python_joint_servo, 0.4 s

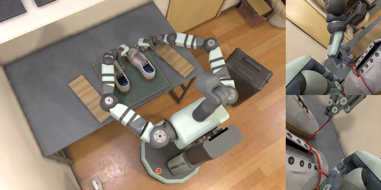R joints 98 25 68 74 25 -3 -79, 653 -46 846, 17 13 -98, 70 68 21, 0, tips 15 34 91, 16 44 92, 6 38 53, -9 36 47. L joints 96 30 85 66 40 -29 -104, 628 68 911, 8 -26 -96, -39 88 -27, 0, tips 11 -35 106, 14 -45 106, 5 -38 54, -8 -36 48. Torso joints 640. Base. Camera -35 455 2260, 26 -23 -94, -52 -85 6
right.servo_j([1.709, 0.442, 1.192, 1.298, 0.437, -0.044, -1.370])
right.gripper.move(0.000)
right.move_thumb(0.015, 0.034, 0.091)
right.move_index(0.016, 0.044, 0.092)
right.move_middle(0.006, 0.038, 0.053)
right.move_ring(-0.009, 0.036, 0.047)
left.servo_j([1.677, 0.532, 1.482, 1.153, 0.696, -0.508, -1.816])
left.gripper.move(0.000)
left.move_thumb(0.011, -0.035, 0.106)
left.move_index(0.014, -0.045, 0.106)
left.move_middle(0.005, -0.038, 0.054)
left.move_ring(-0.008, -0.036, 0.048)
torso.move(0.640)
base.move(0.000, 0.000, 0.000)

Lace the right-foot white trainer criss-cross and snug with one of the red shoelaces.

right.servo_j([1.658, 0.399, 1.182, 1.115, 0.372, -0.322, -1.464])
right.move_thumb(0.016, 0.042, 0.086)
right.move_index(0.018, 0.037, 0.088)
right.move_middle(0.006, 0.037, 0.053)
right.move_ring(-0.008, 0.036, 0.047)
left.servo_j([1.659, 0.610, 1.588, 1.543, 0.764, -0.043, -1.456])
left.move_thumb(0.013, -0.047, 0.102)
left.move_index(0.015, -0.034, 0.103)
